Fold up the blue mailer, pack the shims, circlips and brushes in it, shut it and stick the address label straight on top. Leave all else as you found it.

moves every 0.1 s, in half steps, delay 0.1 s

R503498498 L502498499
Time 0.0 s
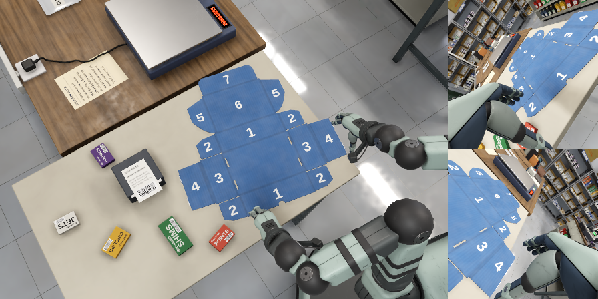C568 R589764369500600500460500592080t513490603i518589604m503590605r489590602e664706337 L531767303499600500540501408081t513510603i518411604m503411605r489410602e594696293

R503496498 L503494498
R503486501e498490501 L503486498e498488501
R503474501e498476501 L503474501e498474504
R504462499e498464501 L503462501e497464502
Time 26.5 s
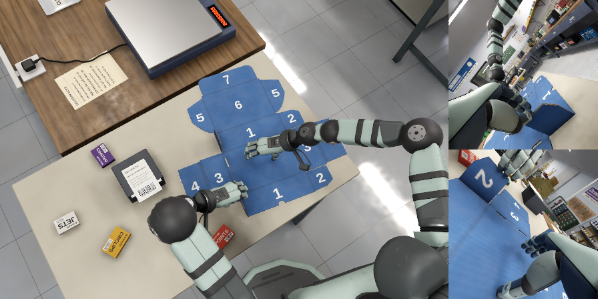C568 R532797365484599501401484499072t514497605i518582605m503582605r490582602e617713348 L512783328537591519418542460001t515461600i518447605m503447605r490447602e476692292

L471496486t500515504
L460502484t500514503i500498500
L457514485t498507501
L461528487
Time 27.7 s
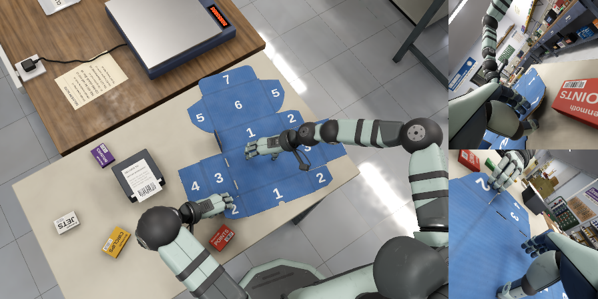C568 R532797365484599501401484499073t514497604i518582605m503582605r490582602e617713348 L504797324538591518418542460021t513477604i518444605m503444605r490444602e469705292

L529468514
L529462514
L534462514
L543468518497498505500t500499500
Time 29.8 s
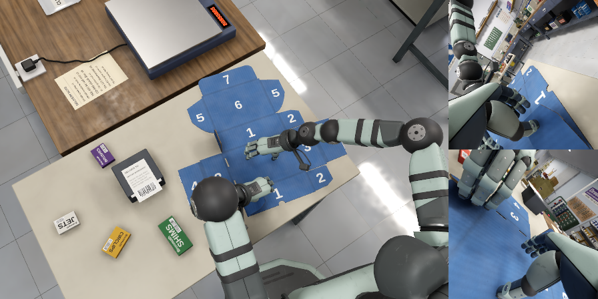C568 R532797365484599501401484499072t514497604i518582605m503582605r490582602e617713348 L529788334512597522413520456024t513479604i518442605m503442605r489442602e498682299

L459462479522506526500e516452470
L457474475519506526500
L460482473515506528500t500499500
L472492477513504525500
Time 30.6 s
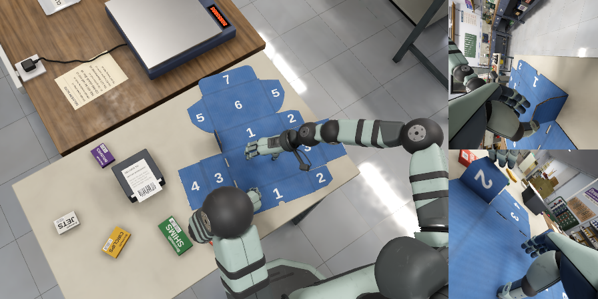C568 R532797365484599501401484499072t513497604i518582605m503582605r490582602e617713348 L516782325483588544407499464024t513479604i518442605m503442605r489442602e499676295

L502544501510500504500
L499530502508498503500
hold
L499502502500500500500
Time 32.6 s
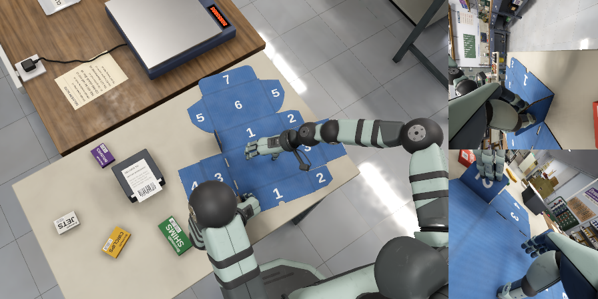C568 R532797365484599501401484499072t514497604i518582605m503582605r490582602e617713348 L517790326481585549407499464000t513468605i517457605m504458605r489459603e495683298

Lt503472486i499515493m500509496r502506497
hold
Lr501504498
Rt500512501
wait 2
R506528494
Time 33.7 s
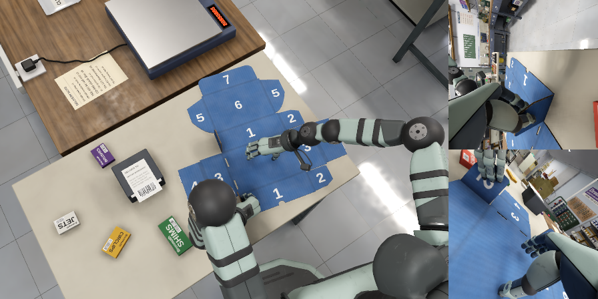C568 R532797365483599499401483498064t513505605i518582605m503582605r490582602e619712348 L517790326481585549407499464000t513468605i518457605m503459605r489460603e495683298

R497476498t501500501
R500482496t499492500
R500492496t499490499
R501498498
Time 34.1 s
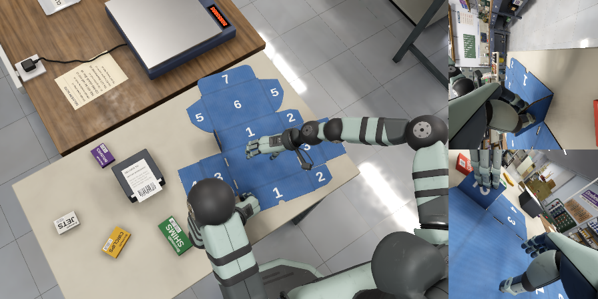C568 R532794365481598500402481499068t513501606i518582605m503582605r490582602e620711347 L516790326481585549407500464000t513468605i518457605m503458605r489460602e495683298

hold
B500499501
B498490509
B495476523
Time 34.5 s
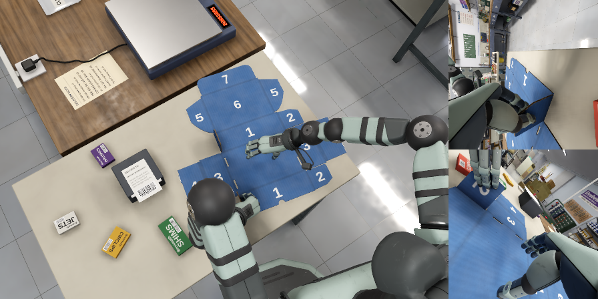C568 R532794365481598500402481498072t513497605i518582605m503582605r490582602e621711348 L516790326481585549407500463000t513468605i518457605m503458605r489460602e495683298

B492462537
B492457542
B492460538
B494473526
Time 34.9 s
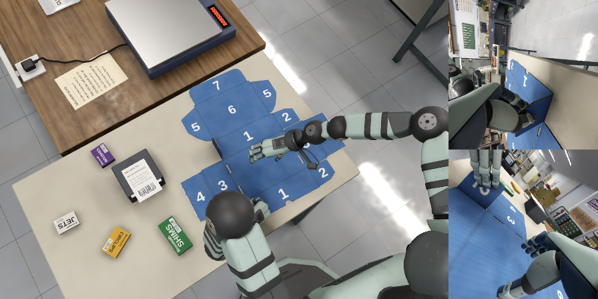C568 R537793362480598497403480487072t513497605i518582605m503582605r490582602e625711355 L526789321474585547412499453000t513468605i518457605m503459605r490460602e507683291

B498489511
hold
hold
hold
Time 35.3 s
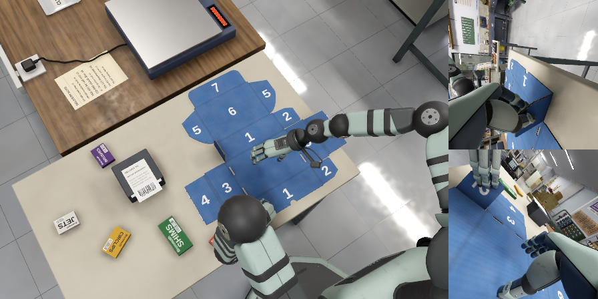C568 R535794361481598497403481484072t513497605i518582605m503582605r490582602e625711357 L525790321474585546413500451000t513468605i518457605m503459605r490461602e508683290

hold
hold
hold
hold
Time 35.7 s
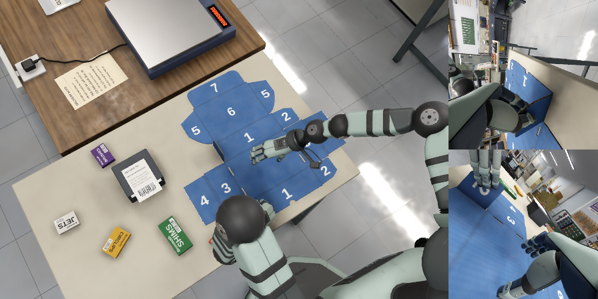C568 R536794361481598497403480485072t513497605i518582605m503582605r490582602e626711357 L526790321474585546413499451000t513468605i518457605m503459605r490461602e508683290

hold
hold
hold
R497506500500498500500
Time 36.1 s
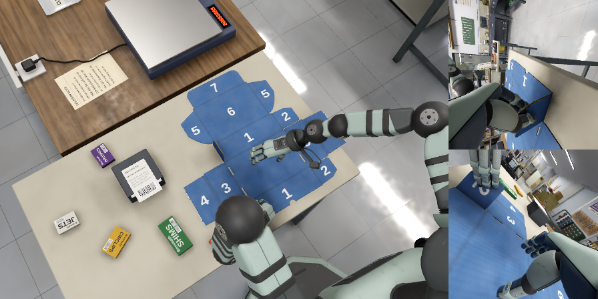C568 R536794361481598497403481485072t513497605i518582605m503582605r490582602e626711357 L526790321474585546413500451000t513468605i518457605m503459605r490461602e508683290

R492514501500496500500
R490518499500494500500 Lt502472486
R492516501
R494510500
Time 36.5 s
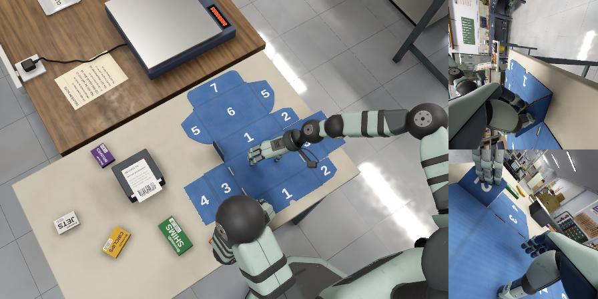C568 R534797362481598496404480481073t514496605i518582605m503582605r490582602e623713357 L526790321474585546413500451000t513468605i518457605m503459605r490461602e508683290

R498506499501498498500t499501500
R501506498
hold
R503506500t498503500
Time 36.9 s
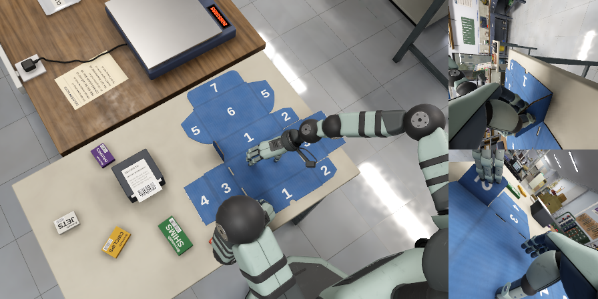C568 R533797362482598496404482481074t514495604i518582605m503582605r490582602e622713356 L526790321474585546413500451000t513468605i518457605m503459605r490461602e508683290

R503512500
R503516500
R503522500t497504501
R504528498t497505501
Rt496506501
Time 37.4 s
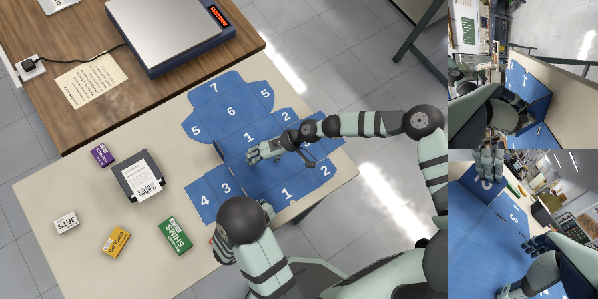C568 R533797362482598497404482481075t514494604i518582605m503582605r490582602e621713356 L526790321474585546413500451000t513468605i518457605m503459605r490461602e508683290

Rt496507501
Rt496508501
Rt496509501
R506528500t495509501 L502498501
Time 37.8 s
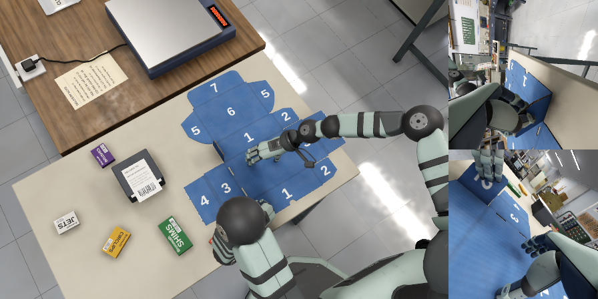C568 R533797362484599497403483481075t514494604i518582605m503582605r490582602e620713356 L526790321474585546413500451000t513468605i518457605m503459605r490461602e508684290

R506530500t495509502 L497490513497496497500
R506534500t495510502 L492482528492492494500
R506536500498500506500t494511502 L488482532483494489500
R507538501 L487488531475498484500t501472485i499514493
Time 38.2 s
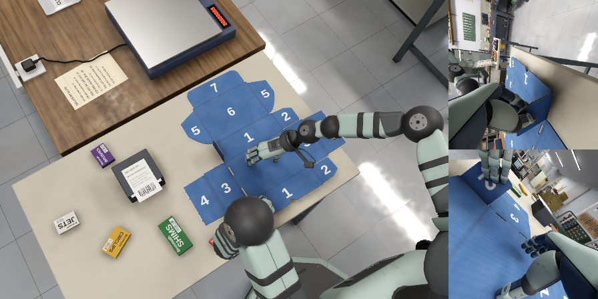C568 R533797361484599497403483481076t513494604i518582605m503582605r490582602e620714356 L525787324477589539414500449000t513468605i518458605m503458606r489460603e513679290

Rt495513501 L484490531470500482500
R509540502t497513501 L485490530469500481500
L484494528469500481500
Rt498514501 L484496528470500482500
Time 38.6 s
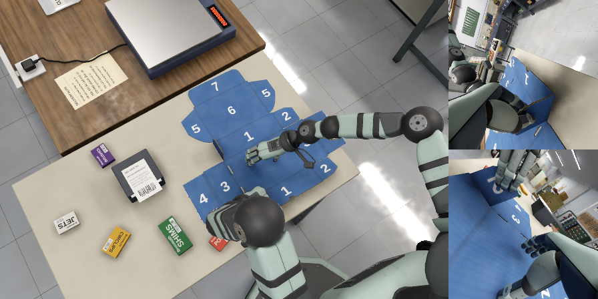C568 R533797362484599498403484481074t511495604i518582605m503582605r490582602e619713356 L523786328490598517414500449000t512468604i515458605m503458606r489459603e515678290

R507540501 L484500528470498482500
Rt498514501 L484502531470498480500
L482506530470500480500
L482508527469500481500
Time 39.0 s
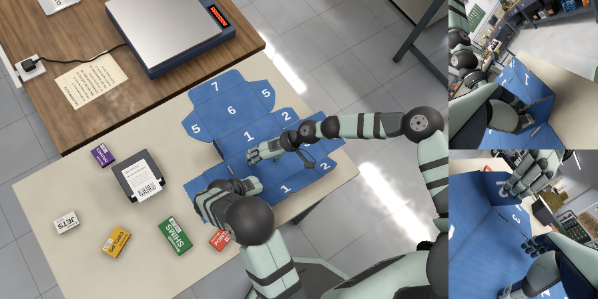C568 R533797362484599498403484481073t511496604i518582605m503582605r490582602e619713356 L521786332504600495414501449000t512468604i515458605m503458606r489459603e509684291

Rt499514501 L482512527469498481500
L484516528469498481500
Rt499514502 L482520530467500480500
L480526530470500482500
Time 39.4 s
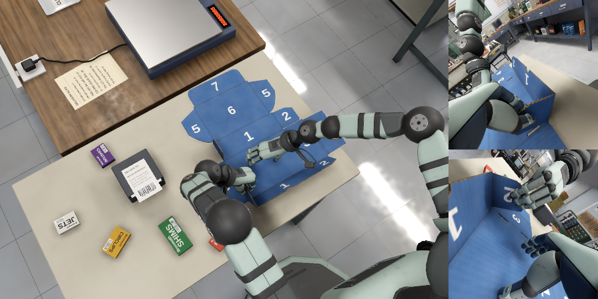C568 R533797362484599498403484481073t512496604i518582605m503582605r490582602e620713356 L519787336517594471414500449000t512468604i515458604m503458606r489459603e499699293

Rt499514502 L478534529481498489500t502472486r501506497
L481538526491498495500
Rt499516502 L487530515
hold
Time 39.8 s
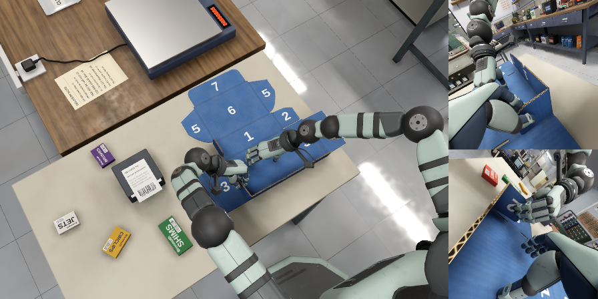C568 R533797362484599498403484481074t513495604i518582605m503582605r490582602e619713356 L515791341523590463414500448000t512468604i515458605m503458606r489459603e494713293

hold
hold
Rt499516501 L497508503t500486494i501507497m500505497r501503499
Rt499517501 L494504510502500501500t501500500i500501500m500501500r500501500
L485494524509500505500t500501500i500499500m500499500r500499500
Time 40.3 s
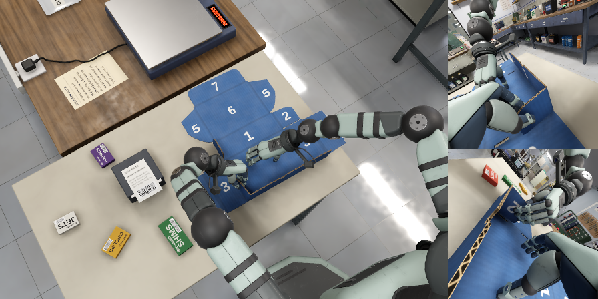C568 R533797362484599498403484481073t513496604i518582605m503582605r490582602e619713356 L515791341522590463414500448000t512468604i516457605m503458606r489459603e494714293

L474486536518500510500
L469482534521500510500t498500500i500499500m500499500r500498500
L465484520520498507500t499501500i500498500m500497500r500497500
Rt498516501 L459488499523496501500t500504500i501494500m500492499r500491499
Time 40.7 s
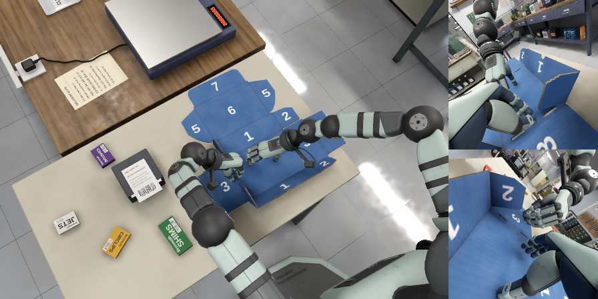C568 R533797362485599498403484481073t513496604i518582605m503582605r490582602e620713356 L510788348517595474414501448001t512470605i515456605m503457606r489458603e494711292

L453494478522494495500t500506500i501492500m500490499r500488499
Rt497516501 L440496462525492490500t500504500i502493501r501491500
L431494452529492488500
L425496446530490486500t501500500i501498500
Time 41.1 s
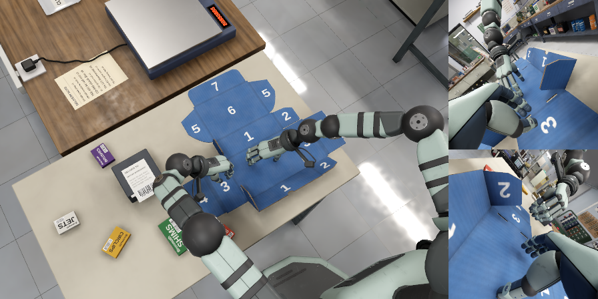C568 R533797362485599498403484481073t513496604i518582605m503582605r490582602e620713356 L498786342522597493417515446015t512475605i517448605m503447605r489447602e486708283

L426496448530490486500
L432498453526492488500
L441502458523492488500
L456514468518494492500
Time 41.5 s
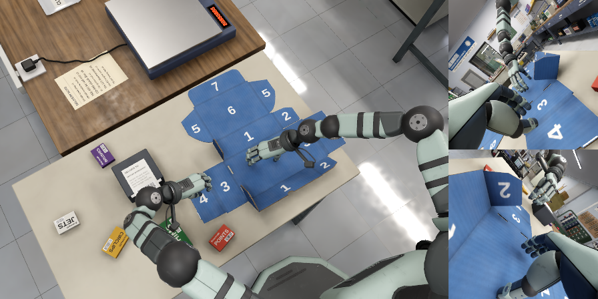C568 R533798362485599498403485481073t513496604i518582605m503582605r490582602e620713356 L483785332531594516423535446015t513475605i517447605m503446605r490446602e475714269

Rt497517502 L469526478512496495500
L482538490505498497500e485548477
Rt498518502 L491548498501498498500e495548488
L497548500e501548496
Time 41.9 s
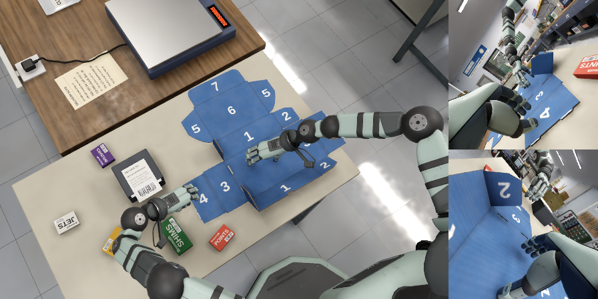C568 R533797362485599498403485481074t512495604i518582605m503582605r490582602e620713356 L478791327534591525426542447015t513475605i517447605m503446605r490446602e472724264

Rt498518501 L500542503500500500500e504542501
L500526503e503526500
Le502506501
hold
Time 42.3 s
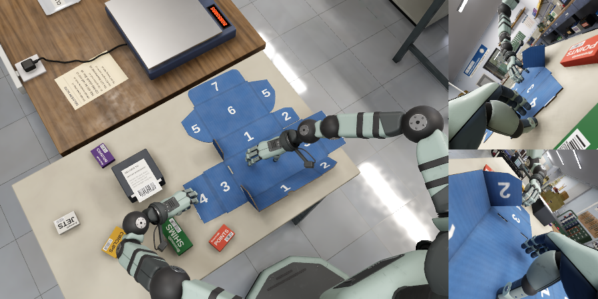C568 R533797362485599498403485481073t512496604i518582605m503582605r490582602e619713356 L477798327534591525427543447014t513473604i517447605m503446605r490446602e472730263

hold
L508504506t499503500
Rt498518501 L514502512t499503501
L515502513
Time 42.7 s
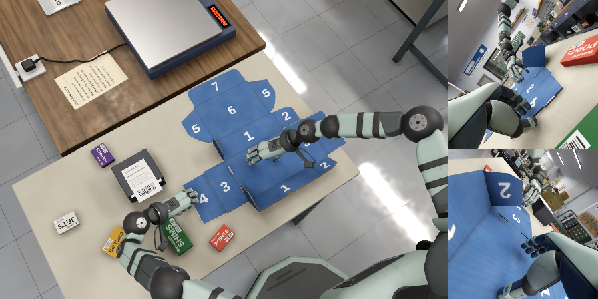C568 R533798362485599498403485481073t512496604i518582605m503582605r490582602e619713356 L478798328534591525427542447014t513473604i517447605m503446605r490446602e473729264

L515504510t500503501
L515502510
L515502510
hold
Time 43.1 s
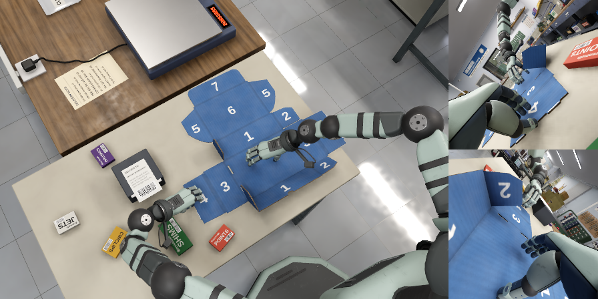C568 R533798362485599498403485481073t512496604i518582605m503582605r490582602e619713356 L481797329534591525426542447017t512476605i517447605m503446605r490446602e473727266

hold
hold
L508506506t501499500
L511506509
Lt501497499
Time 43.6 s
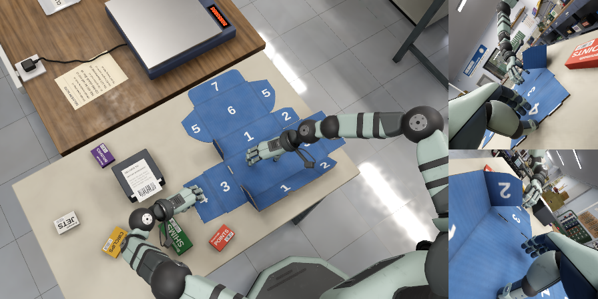C568 R533798362485599498403485481073t512496604i518582605m503582605r490582602e619713356 L481797330534591525426542447019t512478605i517447605m503446605r490446602e473726267

Rt499517502
Lt502495499
hold
L508506506t502494500
L511502509
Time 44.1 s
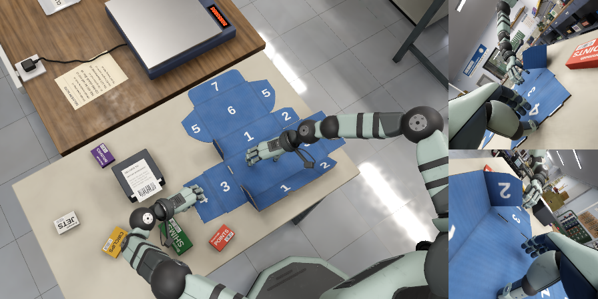C568 R533798362485599498403485481074t512495604i518582605m503582605r490582602e619713356 L482797330534591525426542447019t512478605i517447605m503446605r490446602e474725267

L515498510t502493499
L515488510
L515476510t502489498
L518462513t503486497
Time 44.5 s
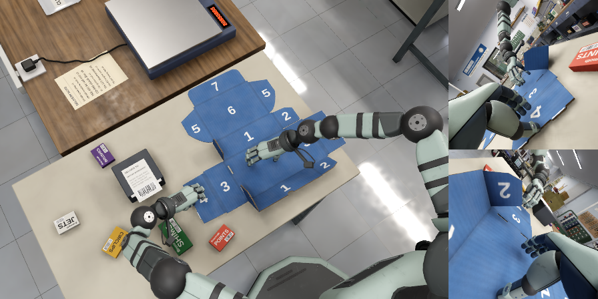C568 R533798362485599498403485481075t512494604i518582605m503582605r490582602e619713356 L483794330534591525426542447024t512483606i517447605m503446605r490446602e474721268

L524454515t503483497
L533454520t503481496
Rt499519502 L537460524t503479495
L542468528t504476495
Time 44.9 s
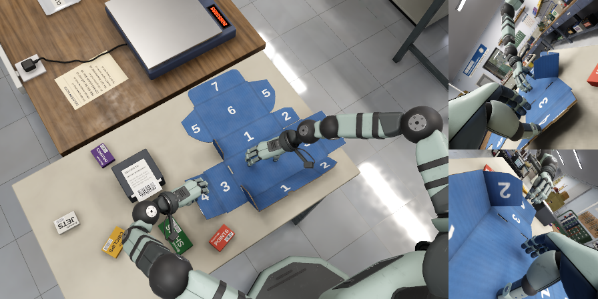C568 R533798362485599498403485481075t512494604i518582605m503582605r490582602e619713356 L486785333533591525426541447025t512484606i517447605m503446605r490446602e475711269

L543480526t504475494
Rt500519501 L533496520t503477494
Rt501519501
Lt499507502
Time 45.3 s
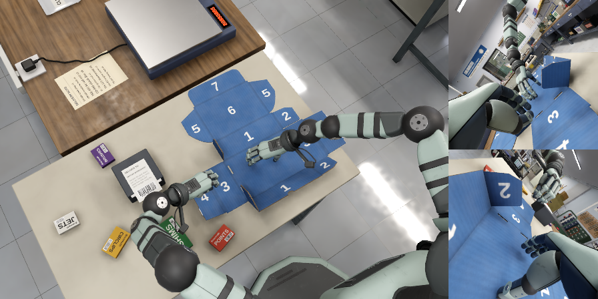C568 R534797362484599498403484481071t514498605i518582605m503582605r490582602e620713356 L493782336534591525426542447000t515460600i517447605m503446605r490446602e478707272

Rt498516501 Lt498514504
Lt498513504
Rt498516501
L499500502
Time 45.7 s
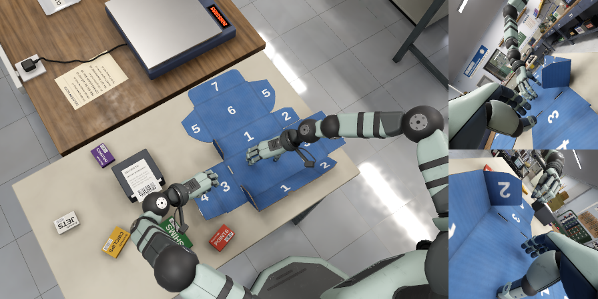C568 R533797362485599498403485481073t513496604i518582605m503582605r490582602e620713356 L492782336534591525427542447014t513473604i517447605m503446605r490446602e477707272

Rt499516501 Lt500502500
L499500502
hold
hold
Rt499516502 L482508493t500502500i500498500m500498500r500498500
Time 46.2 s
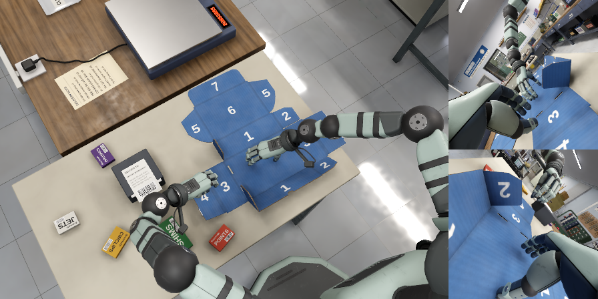C568 R533797362485599498403485481073t513496604i518582605m503582605r490582602e619713356 L492781336534591525427542447015t513475604i517447605m503446605r490446602e477707271

L463514484
Rt499515502 L451518477500502500500t500502500i500498500r500498500
Rt499515501 L448522474
L457526479
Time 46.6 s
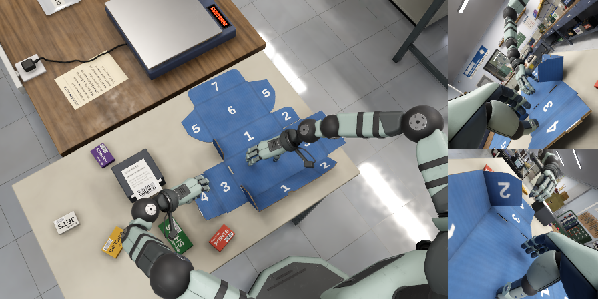C568 R533797362485599498403484481074t513495604i518582605m503582605r490582602e619713356 L483785331534591525426542448020t513477604i518445605m503444605r490444602e474715267

L474530488
L490540497
L499548502
Rt499515502 L502542504
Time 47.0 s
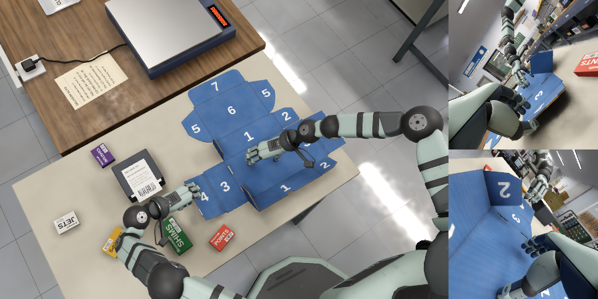C568 R533798362485599498403485481074t513495604i518582605m503582605r490582602e619713356 L479793329534591525426542448020t513477604i518445605m503444605r490444602e473725265

L506528508
Rt499514502 L518512513
L527500518
L528484519
